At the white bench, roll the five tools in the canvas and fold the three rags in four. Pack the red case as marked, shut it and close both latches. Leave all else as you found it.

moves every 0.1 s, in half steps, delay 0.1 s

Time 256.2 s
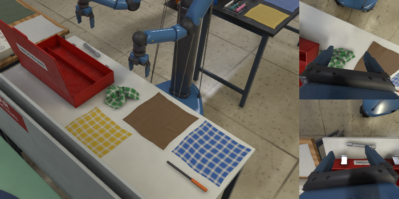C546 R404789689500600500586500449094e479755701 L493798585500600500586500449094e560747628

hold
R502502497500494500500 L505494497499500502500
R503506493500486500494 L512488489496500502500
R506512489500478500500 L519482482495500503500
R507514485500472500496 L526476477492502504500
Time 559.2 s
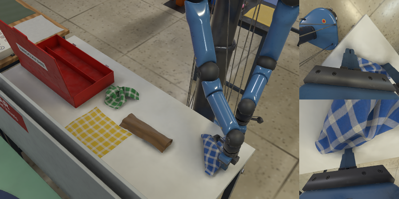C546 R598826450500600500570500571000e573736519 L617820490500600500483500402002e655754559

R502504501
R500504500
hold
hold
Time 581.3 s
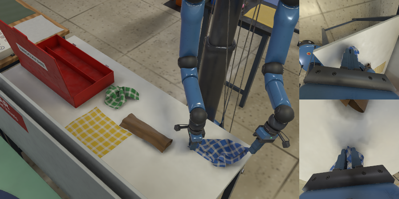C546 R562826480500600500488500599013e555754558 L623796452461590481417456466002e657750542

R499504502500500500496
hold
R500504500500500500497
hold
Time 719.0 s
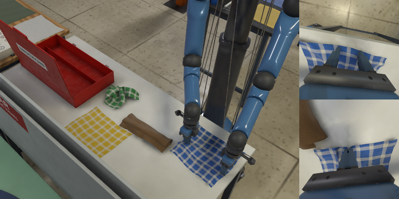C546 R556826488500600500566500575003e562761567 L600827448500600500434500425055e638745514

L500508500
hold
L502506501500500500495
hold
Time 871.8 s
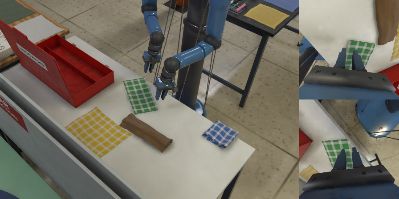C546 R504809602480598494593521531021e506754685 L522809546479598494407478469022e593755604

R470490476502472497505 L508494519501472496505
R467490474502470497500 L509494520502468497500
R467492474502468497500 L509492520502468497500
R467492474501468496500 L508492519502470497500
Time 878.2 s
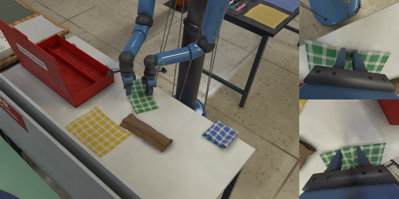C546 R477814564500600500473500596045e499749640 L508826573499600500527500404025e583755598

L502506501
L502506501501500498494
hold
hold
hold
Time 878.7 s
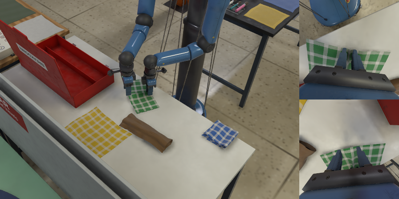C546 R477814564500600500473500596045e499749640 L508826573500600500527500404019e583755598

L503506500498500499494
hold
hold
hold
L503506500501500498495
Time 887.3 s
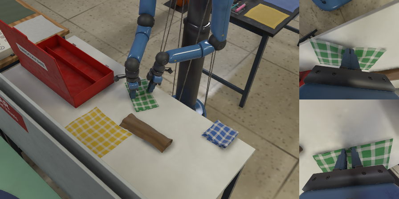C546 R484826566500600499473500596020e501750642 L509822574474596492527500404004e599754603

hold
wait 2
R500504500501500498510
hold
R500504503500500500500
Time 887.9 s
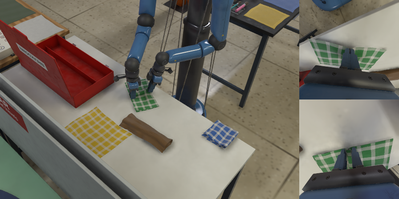C546 R484826566500600500473500596020e501750642 L509822574474596492527500404004e599754604

R500504503
R500504503500500500510
hold
hold
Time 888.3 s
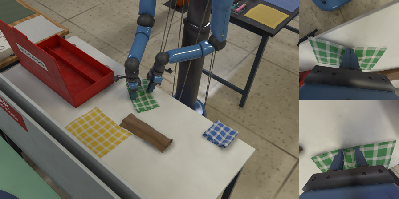C546 R484826566500600500473500596039e501750642 L509822574474596492527500404004e599754603

hold
R500504500500500500506
hold
hold
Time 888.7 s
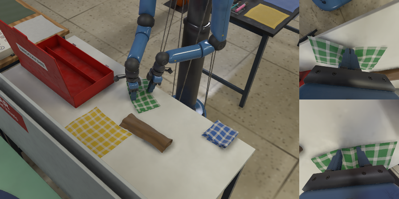C546 R484826565500600500473500596045e501750642 L509822574474596492527500404004e599754604

hold
R500502503
hold
hold
R500504500
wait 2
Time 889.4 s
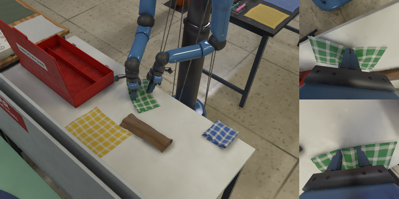C546 R484826566500600500473500596045e501750642 L509822574474596492527500404004e599754604

R499496502
R498492506501500498500
R497500507
R498506506
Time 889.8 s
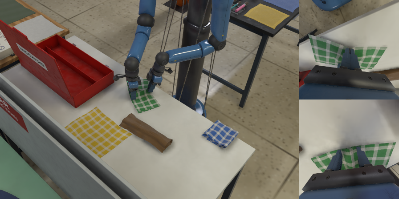C546 R484825566500600500474500596045e501750643 L509822573474596492527500404004e599754604

R499506504
R500502503
hold
hold
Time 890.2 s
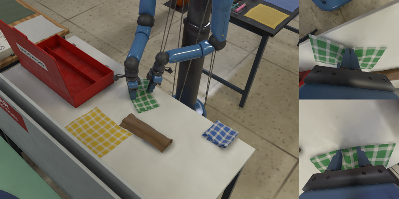C546 R483826567500600500473500596045e501750643 L509822574474596492527500404004e599754604

R500494500
R502488501
R503490500499498502500
hold
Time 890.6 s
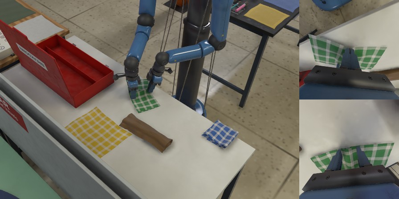C546 R484825567500600500473500596045e501750643 L509822573474596492527500404004e599754604

R500500500500500500500
hold
R500500500500500500503
R499498502
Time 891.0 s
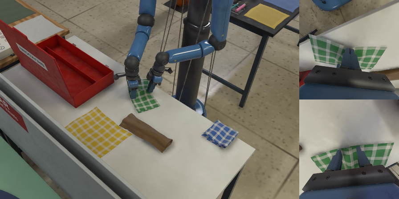C546 R484824567500600500473500596045e501750644 L509822574474596492527500404004e599754604

R498498503500500500507
R498498503
R499500504501502498500
R499502504
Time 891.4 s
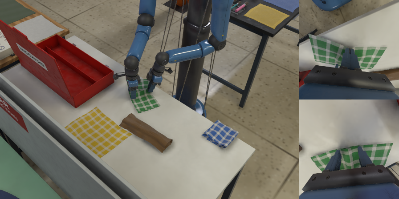C546 R483824568500600500473500596052e501750644 L509822574474596492527500404004e599754603

R499504502
R500506500
R500506500
R500504500
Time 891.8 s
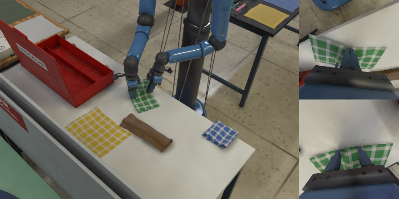C546 R483825568500600500474500596052e501750644 L509822573474596492527500404004e599754604

R500502500
hold
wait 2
R500502500
hold
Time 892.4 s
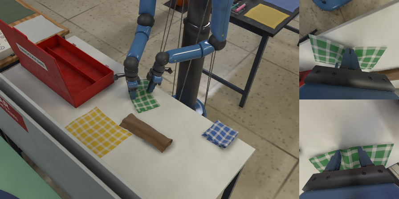C546 R483826568500600500474500596052e501750644 L509822573474596492527500404004e599754603

R500502500
R500504500500500500492
hold
R500504500
hold
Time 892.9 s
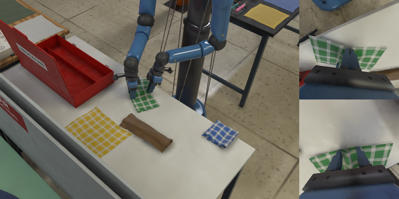C546 R483826568500600500474500596045e501750644 L509822574474596492527500404004e599754604

R502506501500500500495
hold
R500504503500500500493
R500506503
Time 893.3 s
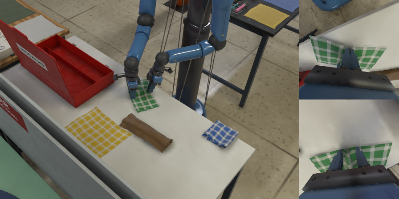C546 R483826568500600500474500596034e501750644 L509822574474596492527500404004e599754604

hold
hold
R502506501501500498495
hold
R500506503500500500493
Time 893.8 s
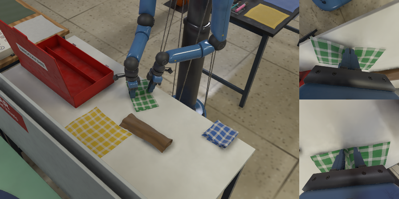C546 R483826568500600500474500596028e501750644 L509822574474596492527500404004e599754603

hold
R500506503500500500494
hold
R500506503501500498493
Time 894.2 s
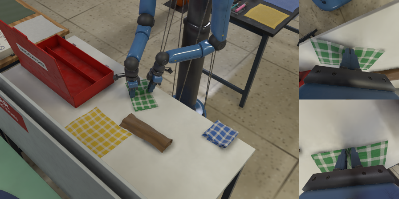C546 R483826568500600499474500596017e501750644 L509822574474596492527500404004e599754603

hold
R500506503503500500496
hold
R500506503500500500500
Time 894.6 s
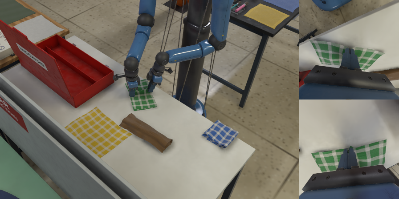C546 R483826568500600500474500596005e501750643 L509822574474596492527500404004e599754603

hold
hold
hold
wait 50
R500498503 L500492500500502497500
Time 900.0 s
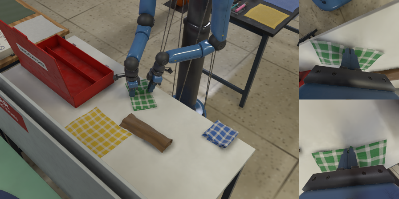C546 R483826568500600500474500596005e501750644 L509822574474596492527500404004e599754604

R500490503501500498500 L500484500501502493500
R500478500500502497500 L497478500500502490500
R500470500498504496500 L497474500502504488500
R500468500 L500470500503504487500
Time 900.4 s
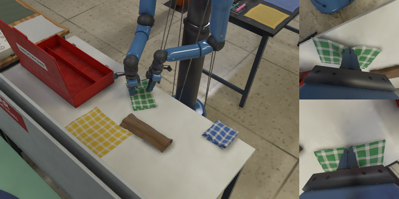C546 R483823568502600500475501597004e501751644 L509818574479598493525498403004e597754603

R500468500500502497500 L500470500501502486500
R500474500500502497500 L500478500500502490500
R500482500498502499500 L500484500501502493500
R500490500 L500492500
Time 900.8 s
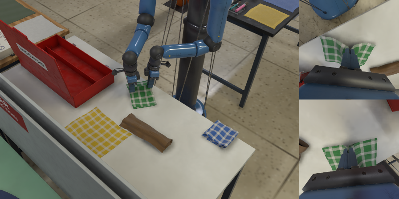C546 R483817568503600499476502597004e501751646 L509813573488599494523497403004e592755601

hold
hold
hold
R498488503497508500500 L498490499497508500500
R497476507494518498500 L497478495493516499500
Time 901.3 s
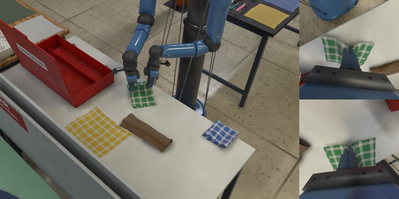C546 R483816568503600498477503597004e501751646 L508812573489599494522497402004e591755601

R494466513491524498500 L495468493491524498500
R493458515490528500500 L495460493491528498500
R492456517490530500500 L495458491490530500500
R492458517490530500500 L495460491490530500500
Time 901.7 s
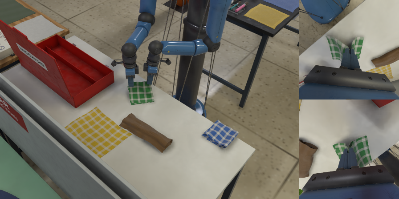C546 R482807571503599490497510599004e502753652 L507804572488599490503490401004e591755601

R494464513492530501500 L493466489490530500500
R496472512492530501500 L492474488492530501500
R496482512492530501500 L490482487493530502500
R497488513494532501500 L487488487493532502500
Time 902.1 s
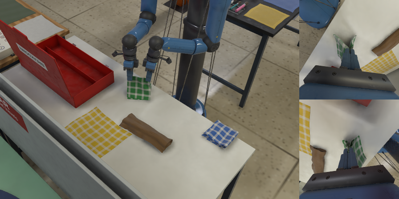C546 R480800574500599483520517596004e504754659 L506797569485598487480484403004e590755600

R497490513496532502500 L487490487493532502500
R498490512495532503500 L487490487493532502500
R498492512495532503500 L487490487493532502500
R497492513495530503500 L488492486495532503500
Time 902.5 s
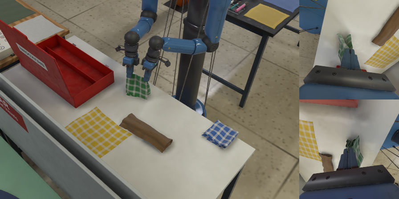C546 R480798577493598480543521588004e505755664 L503795566480597486457479412004e589755600

R498492512496528502500 L487494487495530503500
R501496511497526500500 L490496490496526502500
R501500508497522500500 L493498492497522500500
R503502505499518502500 L495500493500518500500
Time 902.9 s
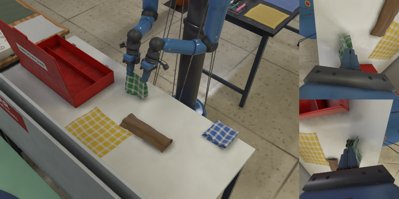C546 R480797579487597479562525575004e507755668 L500794564475596488438475426004e587755600

R503500502500510500500
R502500501 L500500500500502500500
L500500500
hold
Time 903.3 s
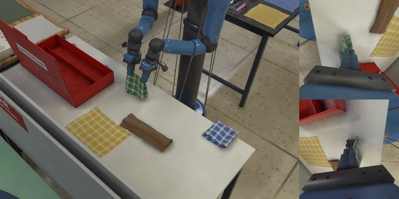C546 R480797580486597479565525572004e507755668 L500794563475596490435475428004e587755599

hold
hold
hold
hold
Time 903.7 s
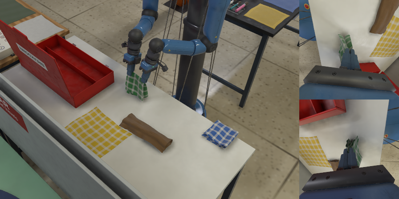C546 R480797580486597479565525572004e507755668 L500794563475596489435475428004e587755599

hold
R493498492 L495498493
R486498486 L487498484
R481496479 L479496478
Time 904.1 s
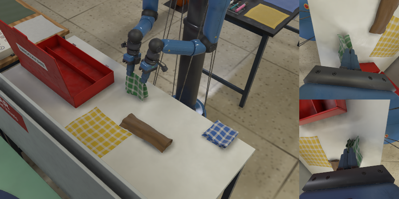C546 R479797579486597479565525572004e507755668 L499794562475596489435475428004e586755599

R477496474 L477496474
R479502475500500503500 L479502475
R482508481 L482508481499500502500
R495514496498500503500 L497514495495500503500
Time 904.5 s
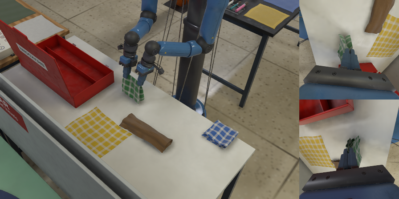C546 R474797574485597479565525572004e505754662 L494794557475596490435475428004e580755596

R508518509495500503500 L510518510495500503500
R519516521495500503500 L518514522496502505500
R524510527495500503500 L523510526496500505500
R524508527496500505500 L524510527498500503500
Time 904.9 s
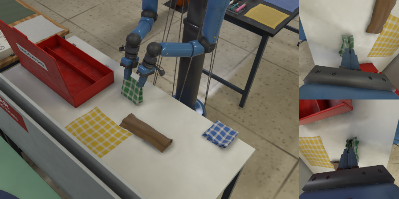C546 R477801576483596477564529571004e506755665 L496798559472595487436471429004e584755598

R523510526498500503500 L524510527498500503500
R521512525496500502500 L524512524496500502500
R521512525496500502500 L521514525496500502500
R523516523498500503500 L520516523496502505500
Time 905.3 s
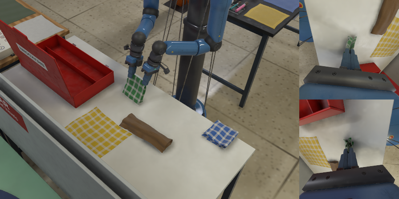C546 R482803582481595474563533570004e508755674 L502800565470594484437468430004e593755602

R521520522496500505500 L521518522496502505500
R521522522495500503500 L521520522496500505500
R518520522495500503500 L520522523495500503500
R518520522495500503500 L520522523495500503500
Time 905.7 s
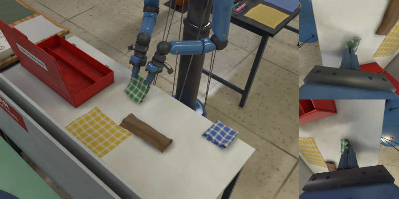C546 R486807587478593471562537569004e509754682 L506805570467592481438463431004e601754604

R518522522495500503500 L519522521496500505500
R518524522496500505500 L519524521496500505500
R519524521496500505500 L519524521496500505500
R518524519 L519524521
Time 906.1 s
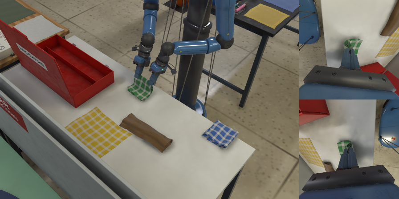C546 R490812592474591468561541568004e509753690 L510810575464591478439459432004e609752604

R518524519496500502500 L519524521496500502500
R519524521 L518524519496500502500
R519524521498500503500 L517524521498502503500
R517524521498500503500 L518524522498502503500
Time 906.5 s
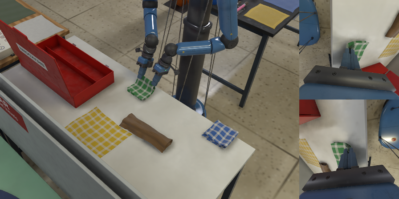C546 R495818596473590465560544567004e507752695 L515815579462589475440456433004e615751603

R517524521498500503500 L519524521498500503500
R519520521 L518522519
R518518519 L518518519
R515514517 L515514517
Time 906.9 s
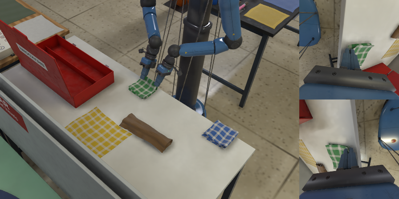C546 R499823601471589464559546566004e504751698 L519821584461588474441454434004e619749601

R511510512 L511510512
R507506508 L507506508
hold
hold
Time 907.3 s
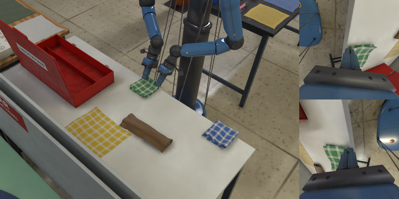C546 R501825603471589464559546566005e502751699 L521822586460588474441454434004e621749599

hold
R500500500500500500515 L500498500500500500514
hold
L500500500
R500500500
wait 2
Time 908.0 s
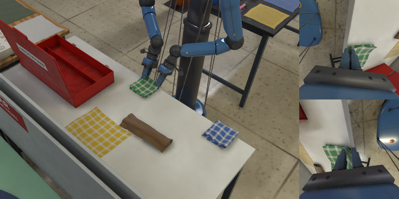C546 R501825603471589464559546566020e502751699 L521822586461588475441454434015e621749599

hold
hold
R505496504 L506496505
R510492510501500498500 L511492512
R515488517502498497500 L515488517500500497500
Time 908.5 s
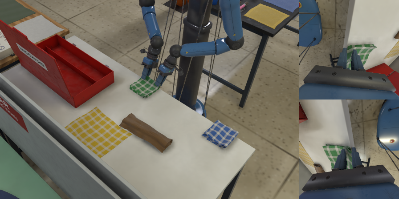C546 R501825603471589464559546566020e502750699 L521822587461588475440454434018e621749598

R519484518501498496500 L515484520502500497500
R518480517505500494500 L515480517507500495500
R512476514509500492500 L512476514508500493500
R511472512509500492500 L510472513509500492500
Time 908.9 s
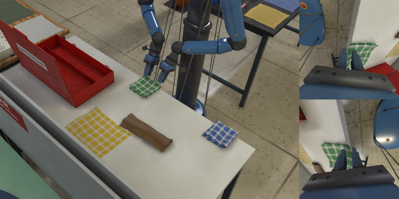C546 R505821607474590466560543567020e500749702 L525819590463590476439457433018e624747596

R510472510509500492503 L510472510510500490504
R505472504509500492500 L505472504509500492500
R498472499509500492506 L497472498508500493507
R495472493508500493500 L495472493508500493500
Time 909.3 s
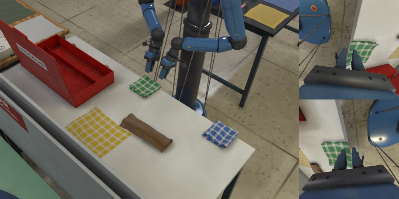C546 R506815609480594472563534570020e501749703 L526812592468593483437466430022e624747597

R495472493508500493503 L493472492506500492503
R495474496508500493500 L495474493506500492500
R495476496507500495500 L494476495508500493500
R497480495505500497500 L495480496507500495500
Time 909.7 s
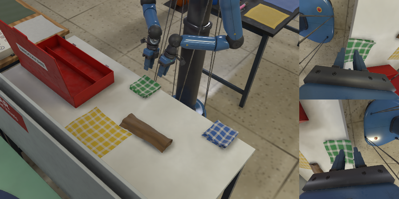C546 R505809608486597478564526572029e504750700 L525806591474596488435473429028e621749601

R498486496505500497500 L497484498504500495500
R498492499
L500498500500500500503
hold
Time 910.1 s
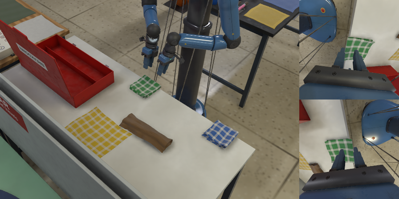C546 R505806607488598482565522573029e506751698 L524803590477597491434478428028e618750602

hold
hold
L500500500500500500503
hold
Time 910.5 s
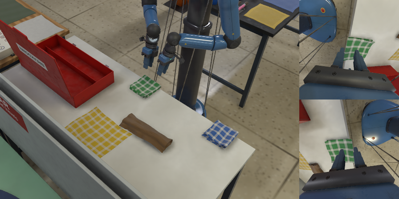C546 R505806607488598482565522573029e506751698 L525803590476597491434478428031e618750602

hold
B503503500
B510510500
B519520500
B528529500
B533535499
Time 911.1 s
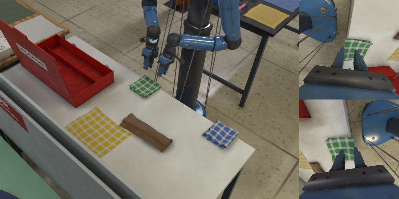C546 R505805603488597481565522573029e506751692 L525803586477597491435477428031e618750596

B533535499
B529531500
R499498504 B522523500
B511512500
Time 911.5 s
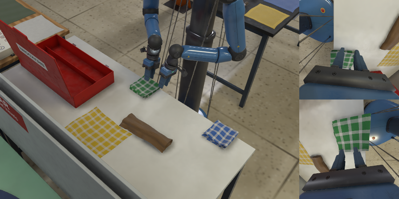C546 R507806579488598482565521573029e508751671 L527803562476597492434478428031e620750576

hold
hold
L499496507
hold
